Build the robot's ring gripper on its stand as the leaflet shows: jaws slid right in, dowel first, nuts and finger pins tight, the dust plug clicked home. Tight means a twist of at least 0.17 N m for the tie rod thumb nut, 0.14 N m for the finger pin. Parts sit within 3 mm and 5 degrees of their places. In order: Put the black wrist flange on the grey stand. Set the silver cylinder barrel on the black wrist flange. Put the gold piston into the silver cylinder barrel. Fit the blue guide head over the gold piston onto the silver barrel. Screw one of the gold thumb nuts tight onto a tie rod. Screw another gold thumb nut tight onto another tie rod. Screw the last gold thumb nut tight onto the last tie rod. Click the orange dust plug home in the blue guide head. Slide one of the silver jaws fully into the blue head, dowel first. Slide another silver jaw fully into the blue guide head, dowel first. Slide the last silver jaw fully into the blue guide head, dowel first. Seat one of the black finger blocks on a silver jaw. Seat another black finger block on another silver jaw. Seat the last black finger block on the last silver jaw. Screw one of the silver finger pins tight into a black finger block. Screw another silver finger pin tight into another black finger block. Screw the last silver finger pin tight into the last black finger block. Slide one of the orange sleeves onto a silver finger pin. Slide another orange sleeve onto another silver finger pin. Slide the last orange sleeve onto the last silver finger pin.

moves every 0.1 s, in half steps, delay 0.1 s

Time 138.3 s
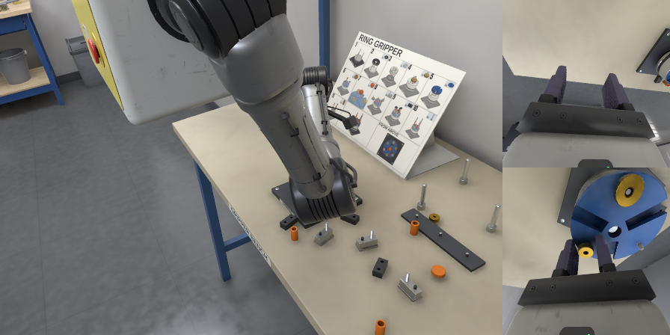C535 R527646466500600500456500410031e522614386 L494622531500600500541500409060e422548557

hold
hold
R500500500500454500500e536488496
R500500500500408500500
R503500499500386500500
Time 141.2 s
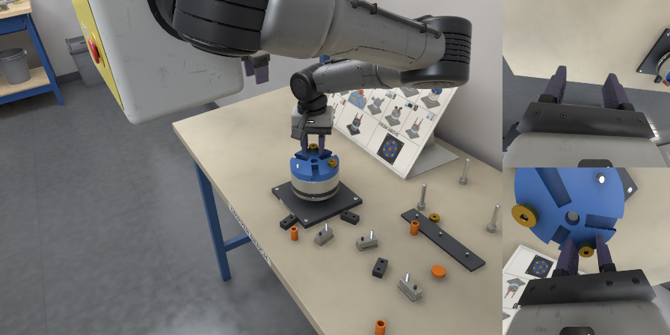C535 R527646466500600500401500514031e570565406 L494622531500600500541500409060e422548557

R500500500500394500469
R500500500500432500500
hold
hold
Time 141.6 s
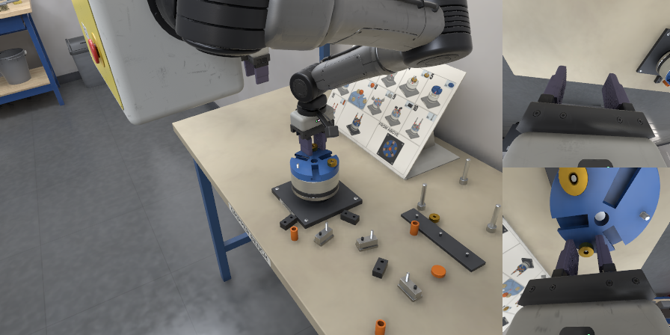C535 R527646466500600500415501448031e570558410 L494622531500600500541500409060e422548557

hold
hold
hold
hold
R500500500500544500500
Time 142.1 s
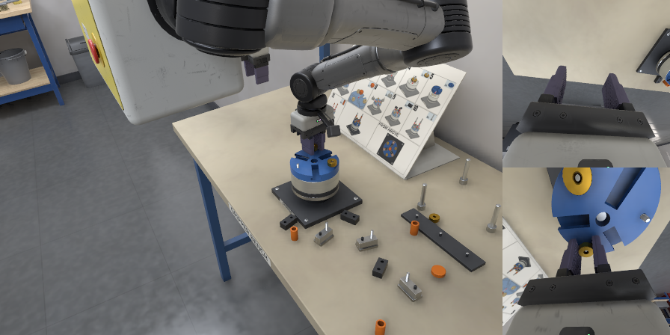C535 R527646466500600500415500447022e570558410 L494622531500600500541500409060e422548557

R500500500500588500500
R500500500500608500500
R500500500500608500500
R500498500500610500500
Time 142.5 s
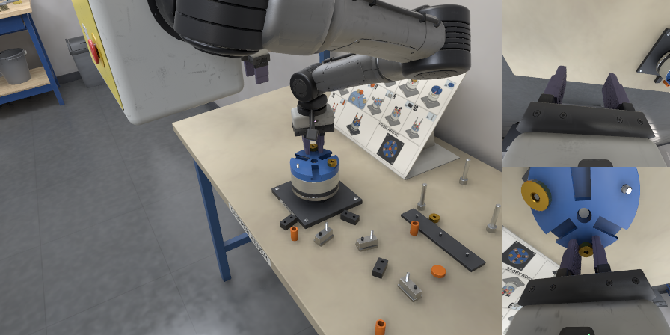C535 R527646466500600500400500503022e570563407 L494622531500600500541500409060e422548557

R500498500500612500500
R500498500500610500500
R498498499500610500500
R497498501500610500500
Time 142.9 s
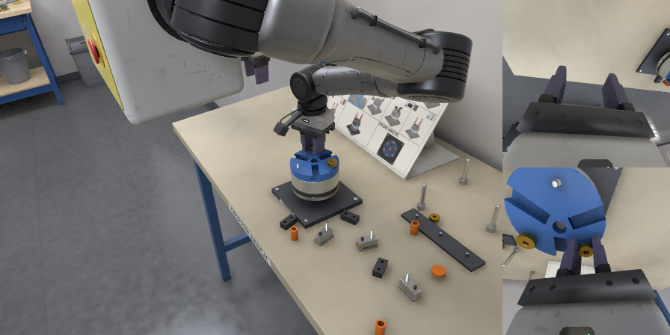C535 R527646466500600500432500573022e568571402 L494622531500600500541500409060e422548557

R497498501500610500500e487534482
R497498501500610500500
R497498501500610500500
R497498501500610500500
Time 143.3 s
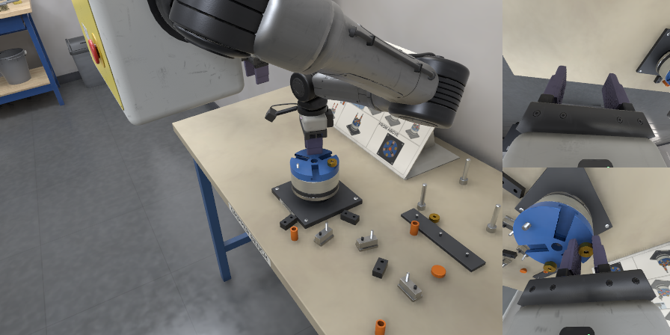C535 R527646466501600500505500600022e566579397 L495622531500600500541500409060e422548557

R497498501500612500500
R497498501500612500500
R498498504502610501500
R498498504502610501500
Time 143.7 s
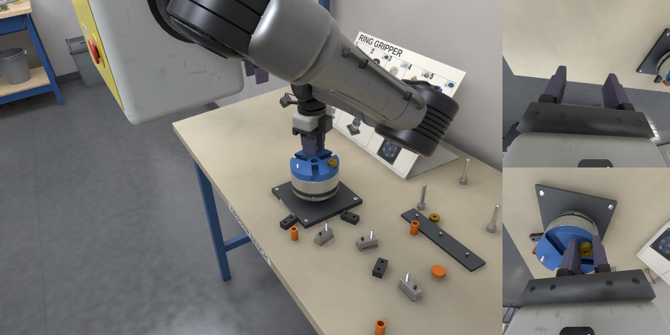C535 R527646466500600499575500566022e561588393 L494622531500600500541500409060e422548557

R498498504502610501500
R498498504500610500500e465536484
R498498504500610500500
R498498504500610500500
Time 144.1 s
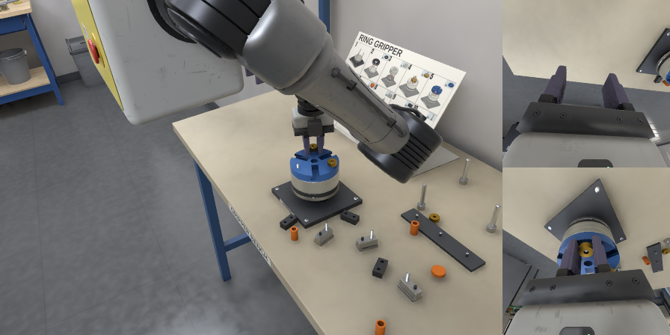C535 R527646466500600499600500493022e554596389 L494622531500600500541500409060e422548557

R498498504500610500500
R500498504501610498500
R501498503503612499500e450536492
R501498503503612499500
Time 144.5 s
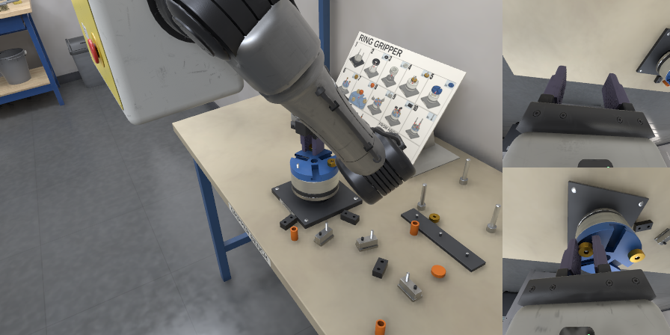C535 R527646466500600500565500424022e544604386 L494622531500600500541500409060e422548557

R499498502500612500500
R497500501500612500500
R499500502500604500510e439526500
R497500501500568500508
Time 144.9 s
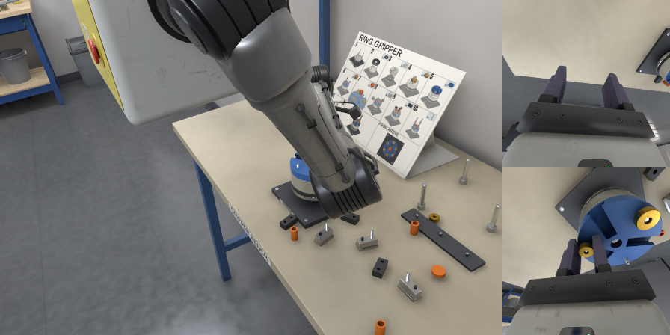C535 R527646466500600500492500400022e532611385 L494622531500600500541500409060e422548557

R499500502501528498500
hold
hold
hold
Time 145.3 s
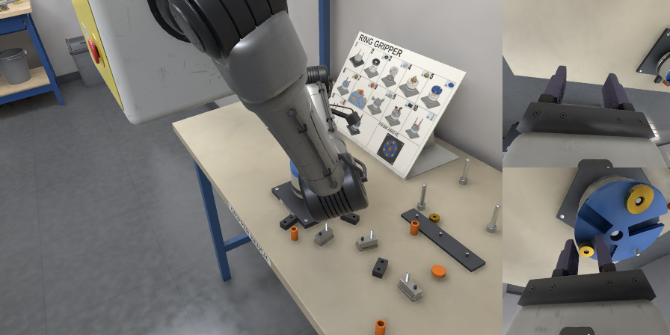C535 R527646466500600500471500404030e527613385 L494622531500600500541500409060e422548557

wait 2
R500500500500468500500
R500500500500434500500
R503500499500420500500
R503500499499418502500e552476500
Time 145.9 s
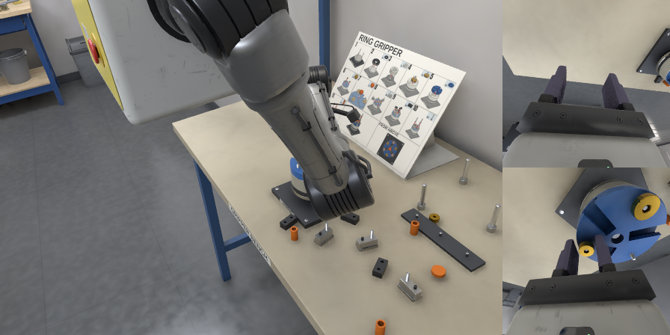C535 R527646466500600500493500400030e530612385 L494622531500600500541500409060e422548557

R500500500499420502500
R500500500500426500469
R500500500500452500500
hold
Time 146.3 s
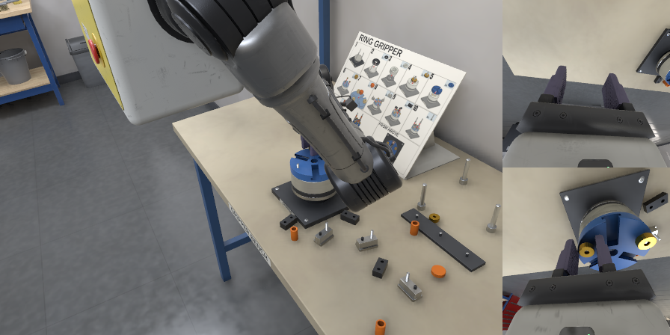C535 R527646466500600500548500412030e540607386 L495622531500600500541500409060e422548557

hold
hold
hold
hold
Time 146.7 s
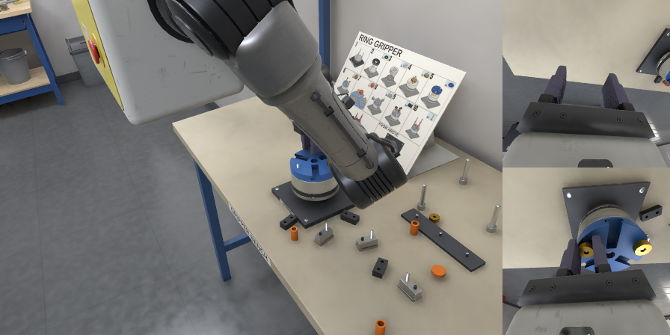C535 R527646466500600500555500417022e541606386 L495622531500600500541500409060e422548557

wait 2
R497500501500526500500
R497500501500552500500
R497500501502564501500e471516496
R499500502502566501500
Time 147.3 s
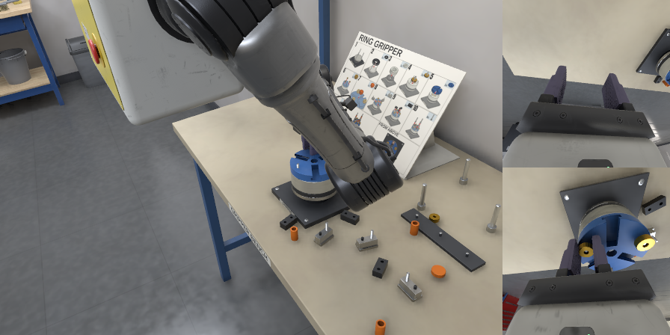C535 R527646466500600500540500409022e538608386 L495622531500600500541500409060e422548557

R499500502500566500500
R499500502500562500510
R499500502500542500509
hold
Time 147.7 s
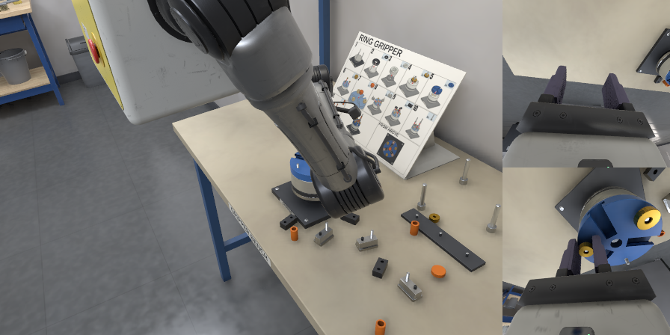C535 R527646466500600500496500400022e531611385 L494622531500600500541500409060e422548557

hold
hold
R500500500500502500500
hold
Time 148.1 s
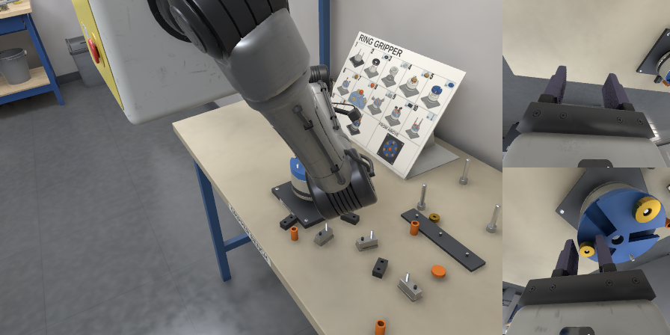C535 R527646466500600500489500401031e530612385 L494622531500600500541500409060e422548557

hold
hold
R500496500500464500500
R500490500500426500500
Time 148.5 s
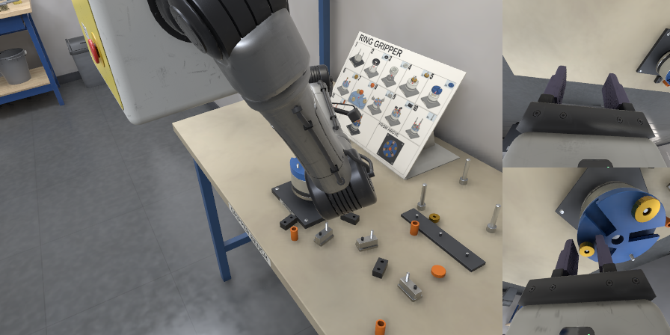C535 R527646466500600500490500401031e530612385 L494622531500600500541500409060e422548557

R503488499500408500500e560470502
R500488500500408500500e559468504
R500488500500408500500
R500488500499414502482
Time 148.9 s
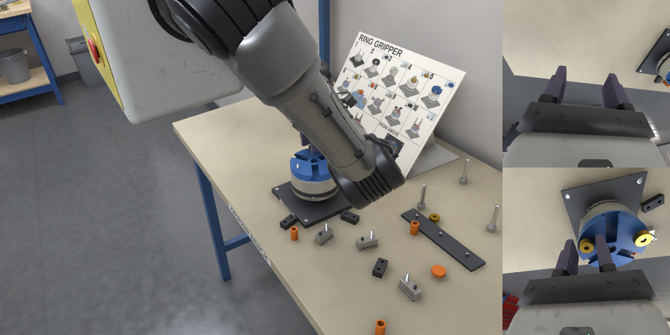C535 R527644466500600500552500415031e540606386 L494622531500600500541500409060e422548557

R501492498499444502500
R500498500
R499500502500496500500
R499500502
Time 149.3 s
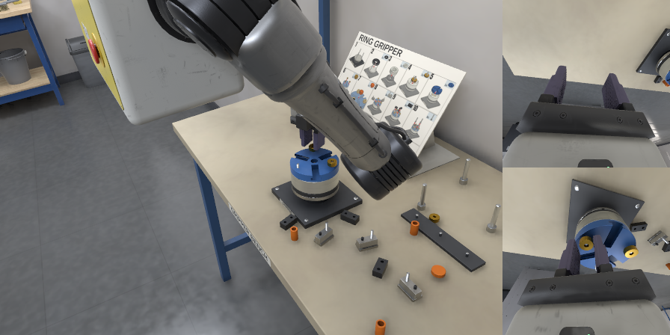C535 R527643466499600500577500436021e546602387 L494622531500600500541500409060e422548557

hold
hold
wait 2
R501506498
R500514496
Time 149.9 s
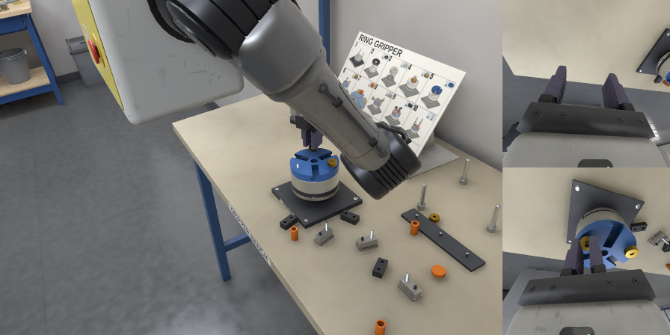C535 R527642466500600500577500437013e546602387 L494622531500600500541500409060e422548557

R499518493
R497524492498500499500
R498530490
R498534487497506501500
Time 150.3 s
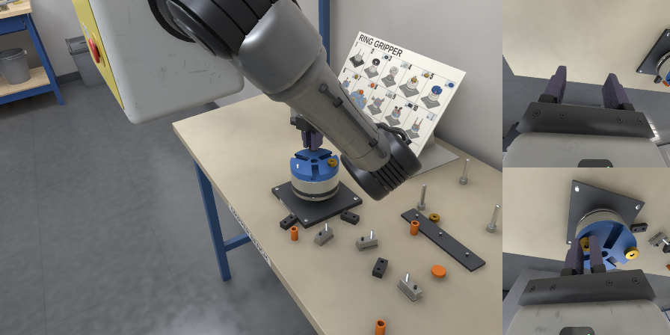C535 R527643466500600500577500437013e546603387 L495622531500600500541500409060e422548557

R498534487496536500500
R498534487496570500500
R497534489498590499500e452534488
R498534490496594498500e449532489
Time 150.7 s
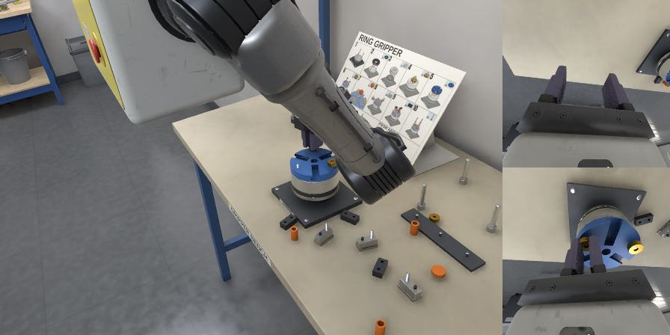C535 R527643466500600500561500421013e542605386 L495622531500600500541500409060e422548557

R498534490496594500500e446532492
R497534492496594500500e441530492
R499534493496594500500e440528494
R500534491496594500500e439526495
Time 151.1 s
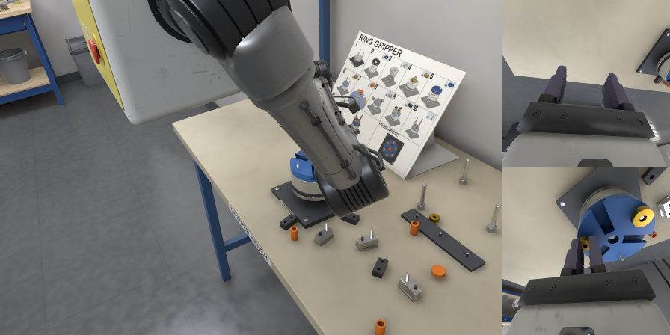C535 R527643466500600500501500400013e533611385 L495622531500600500541500409060e422548557

R501534489496594500500e438524497
R499534488496588500500
R500534487496558500500
hold
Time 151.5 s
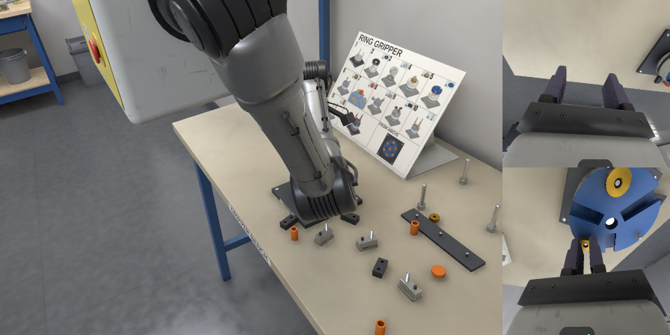C535 R527643466500600500442500419013e521615386 L495622531500600500541500409060e422548557

hold
hold
R499516488
R500496487
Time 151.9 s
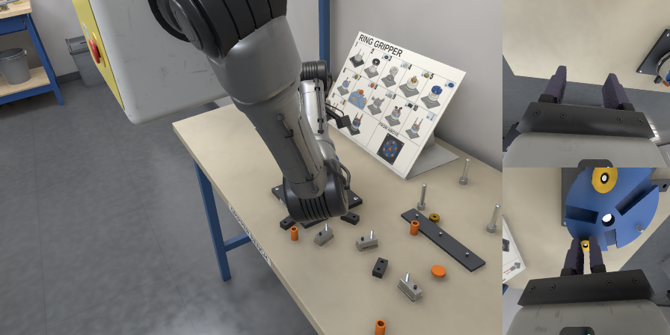C535 R527643466500600500435500424013e519615386 L495622531500600500541500409060e422548557

R507472483
R516454486499502502540
R530462486500490500500
R542484477500478500500e543490478
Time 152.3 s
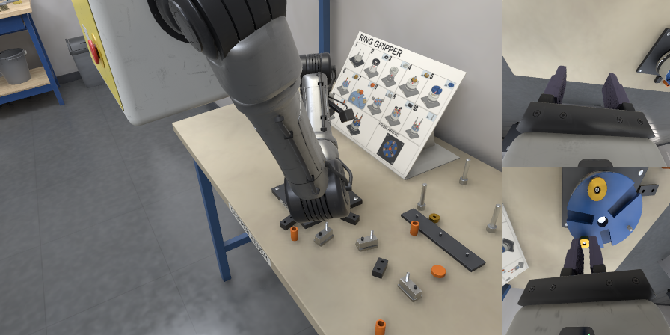C535 R529637463499600499434499425013e520615386 L495622531500600500541500409060e422548557

R558506463500470500500e557488460
R572516457500466500500
R581522452500462500500
R582522450500462500500
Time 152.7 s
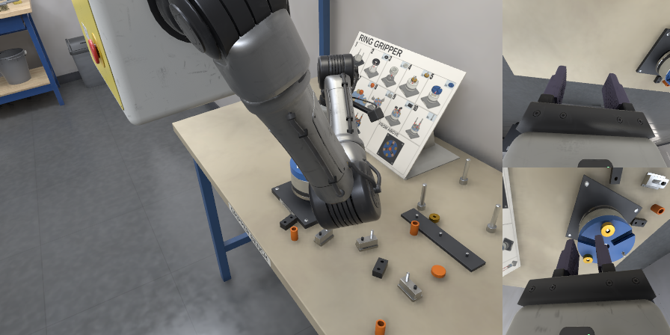C535 R541638456500600499453499412034e531613379 L495622531500600500541500409060e422548557

R582522451500462500500
R582522451502462501500
R582522451502462501500
R583520449500462500500
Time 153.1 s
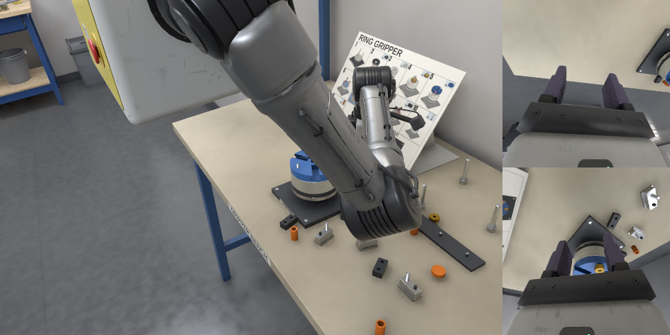C535 R559643445500600499479499402053e542609368 L494622531500600500541500409060e422548557

R582520451500462500500e547466453
R584522451503462499500
R582522451503462499500
R581522450500462500500
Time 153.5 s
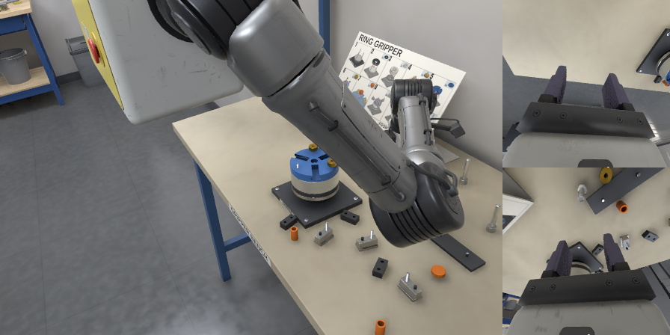C535 R576647435500600500506500400053e551602358 L495622531500600500541500409060e422548557

R573522455500462500500
R565524462500466500500
R550532470500472500500
R540542476500482500500
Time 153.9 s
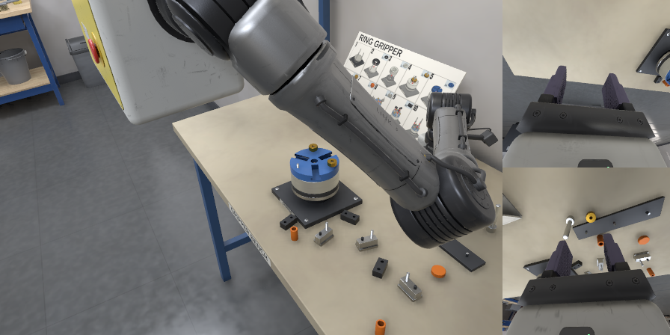C535 R591652426500600500532500405053e557597352 L494622531500600500541500409060e422548557

R526556484500492500500
R516562490
R505554496
R501540498501500498500
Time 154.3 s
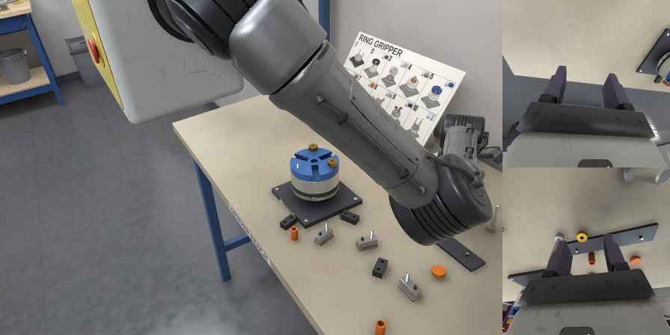C535 R596663423500600500537500407053e557597354 L494622531500600500541500409060e422548557

R500522500
hold
hold
hold
R497510501500494500500
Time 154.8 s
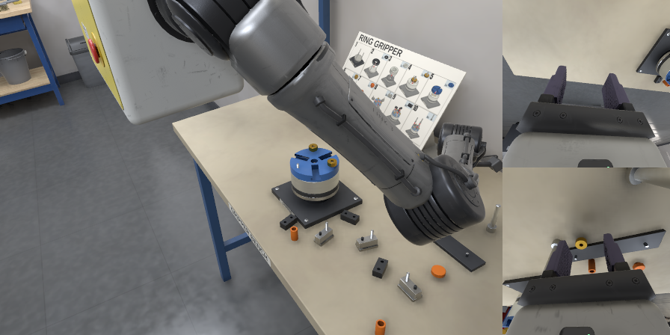C535 R596667423500600500537500407053e556598355 L494622531500600500541500409060e422548557

R496518503500490500500
R495522504499490502500
R498518504500492500500
R499512502
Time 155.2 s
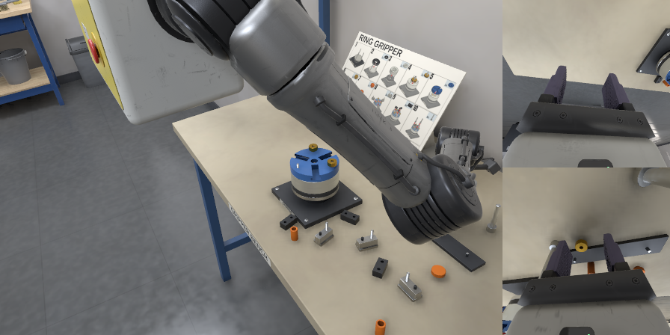C535 R595670423500600500542500409053e555599357 L494622531500600500541500409060e422548557

R498504499500498500500
hold
hold
hold
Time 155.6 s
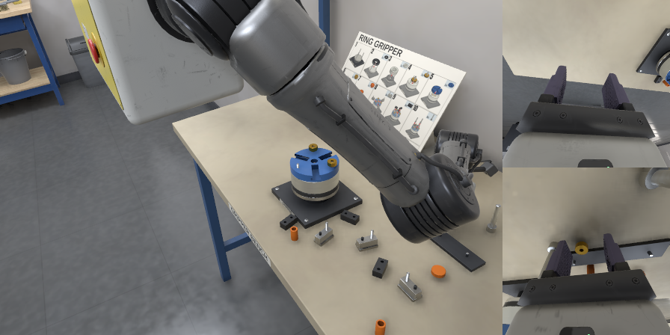C535 R595672423500600500544500410053e555599357 L494622531500600500541500409060e422548557

R502504501
R502510501
R501512503
R500512500
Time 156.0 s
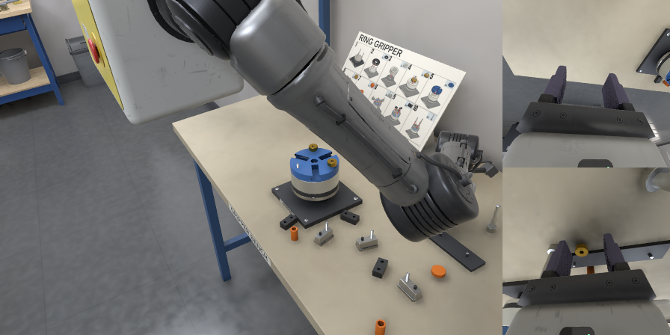C535 R595673424500600500544500410053e555599358 L494622531500600500541500409060e422548557

R500510500
R501510498
R500506500
hold
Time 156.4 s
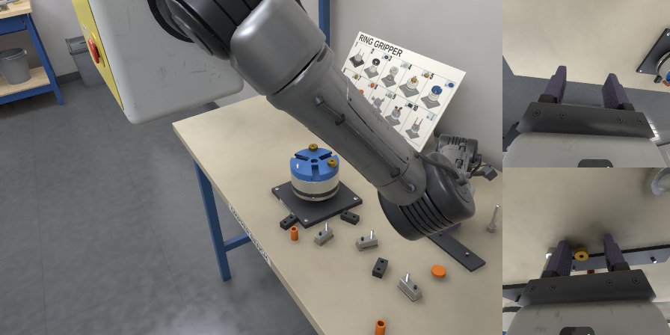C535 R595675424500600500544500410053e554599359 L494622531500600500541500409060e422548557

hold
R500500500500500500460
R500500500500500500460
R500500500500500500460
hold
R500500500500500500460
R500500500500500500460
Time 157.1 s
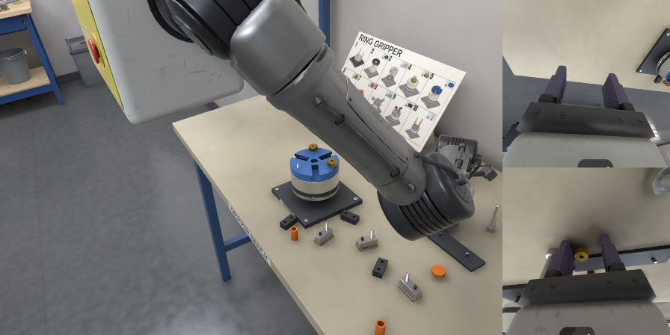C535 R595675424500600500544500410042e554600359 L494622531500600500541500409060e422548557

R500500500500500500467
hold
hold
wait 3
R500482500
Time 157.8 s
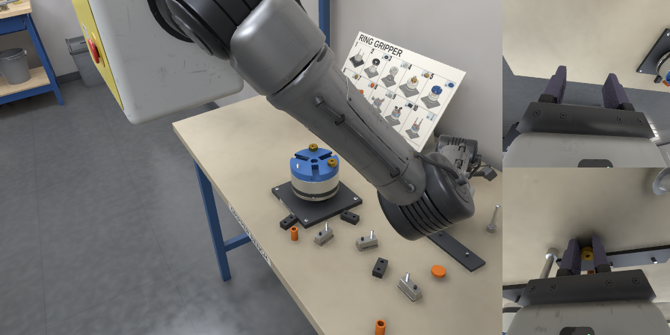C535 R595675424500600500544500410022e554600359 L494622531500600500541500409060e422548557

R498460499
R497432501e518482471
R492416503e521478468
R483414507
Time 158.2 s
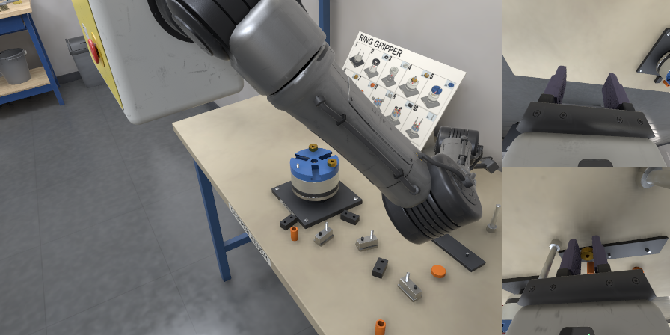C535 R595667424500600500544500410022e556598355 L494622531500600500541500409060e422548557

R470426509499496502500
R463446510499474502500
R465462511500448500500
R462474512500430500500
